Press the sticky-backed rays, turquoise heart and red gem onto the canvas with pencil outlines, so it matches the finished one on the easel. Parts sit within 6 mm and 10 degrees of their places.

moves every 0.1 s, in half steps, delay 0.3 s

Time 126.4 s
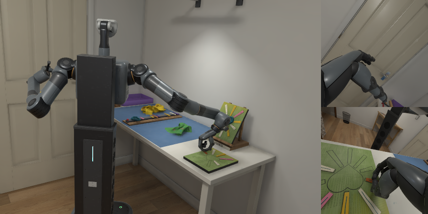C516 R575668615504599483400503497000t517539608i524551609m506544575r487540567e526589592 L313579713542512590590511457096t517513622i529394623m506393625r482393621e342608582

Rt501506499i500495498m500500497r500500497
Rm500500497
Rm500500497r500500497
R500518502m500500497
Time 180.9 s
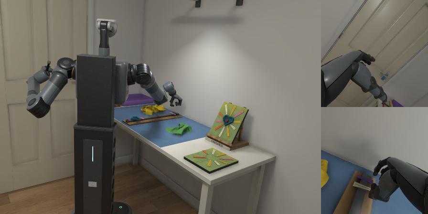C516 R536655795491599514590502544012t517527608i526566609m506543574r487540567e500606689 L313579713542512590590511457096t517513622i529394623m506393625r482393621e342607582

hold
hold
hold
R494516501
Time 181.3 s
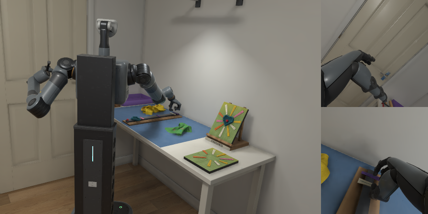C516 R536662796491599514590502544012t517527608i526566609m506543574r487540567e499606690 L313579713542512590590511457096t517513622i529394623m506393625r482393621e342607582

R488528503500498500500
R488528503
R496518501
R500512500
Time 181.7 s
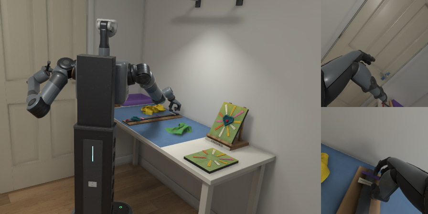C516 R535664796491599514590502544012t517527608i526566609m506543574r487540567e498606690 L313579713542512590590511457096t517513622i529394623m506393625r482393621e342607582

R502510500
R500506500
hold
R500504500t500503500i500498500
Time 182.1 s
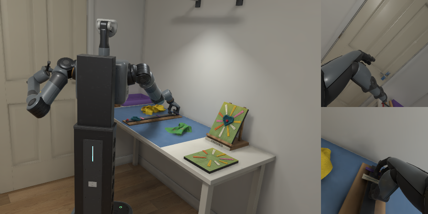C516 R534668796491599514589502545012t517527608i526566609m506543574r487540567e497606691 L313579713542512590590511457096t517513622i529394623m506393625r482393621e342607582

Rt500505500i499496500
hold
Ri499495500
Ri500495500
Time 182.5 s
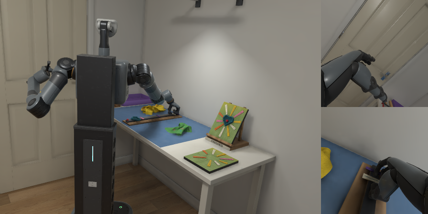C516 R534668796491599515589502545009t517528607i526564609m506543574r487540567e496606691 L313579713542512590590511457096t517513622i529394623m506393625r482393621e342607582

Ri500495500
Rt500502500i500500501
Rt500503500i500501500
Rt500503500
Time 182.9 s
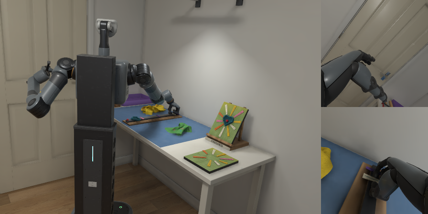C516 R534668796491599515589502545004t517531607i525559609m506543574r487540567e496606691 L313579713542512590590511457096t517513622i529394623m506393625r482393621e342607582

Rt500504501
hold
Rt500503500
Rt500503500
Rt500503500
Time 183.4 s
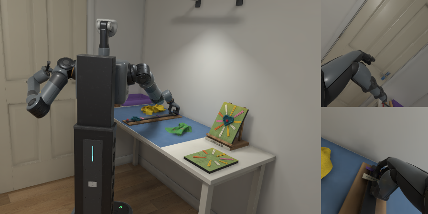C516 R534668796491599515589502545000t517535607i525560609m506543574r487540567e496606691 L313579713542512590590511457096t517513622i529394623m506393625r482393621e342607582

Rt500500499i500498499
Rt501502498i500496498m500500498r500500498
Rt500501498m500500497r500500497
Rt500502499
Rm500500497r500500497
Rm500500497r500500497
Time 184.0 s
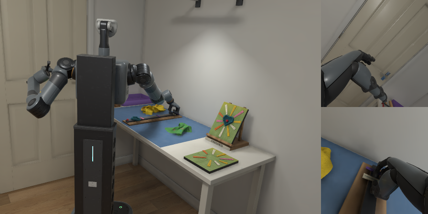C516 R534669796491599515589502545000t517536607i525560608m506543573r487540565e496606691 L313579713542512590590511457096t517513622i529394623m506393625r482393621e342607582

hold
R500500500
R500494500m500500499r500501499
R500486498
R503478493500498500500t501504499i500496499m500501498r500501498
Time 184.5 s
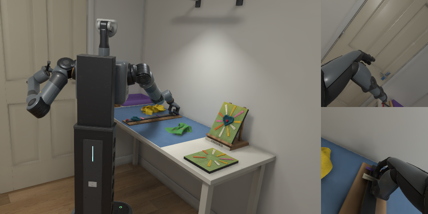C516 R534669796491599515589502545000t517536607i525559608m506544569r487540562e496606691 L313579713542512590590511457096t517513622i529394623m506393625r482393621e342607582

R504474483500496500500t501503499i500498499m500500498r500501498
R509472459503492497500t501502499m500500498
R516470435508486492500e552552404
R526470408518480481500t500503499i500497499
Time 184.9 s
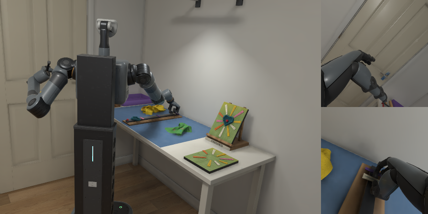C516 R534665795491599514589502546000t517536607i525559609m506544568r487541560e499608688 L313579713542512590590511457096t517513622i529394623m506393625r482393621e342607582

R532472388526478471500m500501499
R535478381530478462500t501504498i500496498m500501498r500501499
R537480383533480456500t501505498r500501498
R538486387532480450500i500495497m500500498
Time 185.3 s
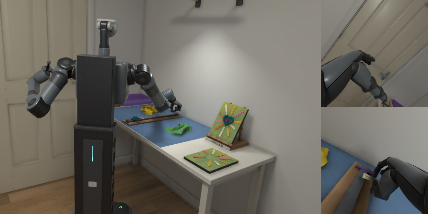C516 R540659780499597523583488555000t517536607i525559609m506544566r487542559e510620661 L313579713542512590590511457096t517513622i529394624m506393625r482393621e342607582

R540490388525482449500
R542494388514484452500t501506497r500500499e479496378
R548496387502484454500e481486389
R554498385489484461500e495468397
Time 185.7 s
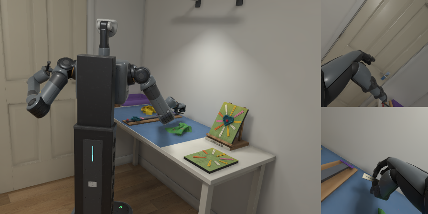C516 R550653755526585546564449558000t517536607i525559609m506545564r486543557e511624627 L313579713542512590590511457096t517513622i529394623m506393625r482393621e342607582

R559498382479486470500e511450403
R559496382474486475500e518436408
R558496384472486478500e512436415
R556496385470488478500e499442424
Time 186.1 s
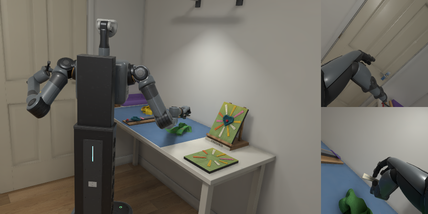C516 R561651731546574549538434565000t517536607i525559609m506545564r486543556e510617605 L313579713542512590590511457096t517513622i529394623m506393625r482393621e342607582

R554498383469488480500t501505498i500495498e481454433
R549500382467488483500i500496498e462474443
R547502381465488483500i500495498e449490454
R543500380466488485500t501506497e452488460
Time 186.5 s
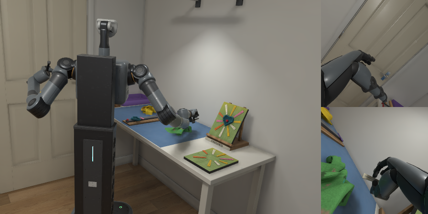C516 R574649705555575538520444581000t517536607i525559609m506545564r486543556e510605588 L313579713542512590590511457096t517513622i529394623m506393625r482393621e342607582

R541504374464488488500e464476459
R531504374464486488500i500494497e474464459
R525506373463488490500i500495497e479456460
R516506373462488496500t501505498i500495498e476462466
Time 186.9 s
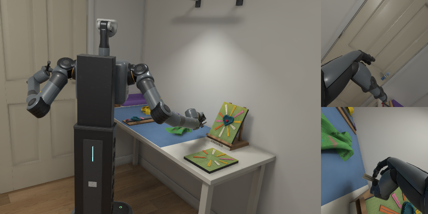C516 R584649679561575524507465594000t517536607i525559609m506545564r486543556e500601579 L313579713542512590590511457096t517513622i529394623m506393625r482393621e342607582

R509506375462486504500e474480477
R501508379464486521500e485490489
R497508380464486539500i500495497e508494500
R490510385469486552500t501506497i500494497e529496510
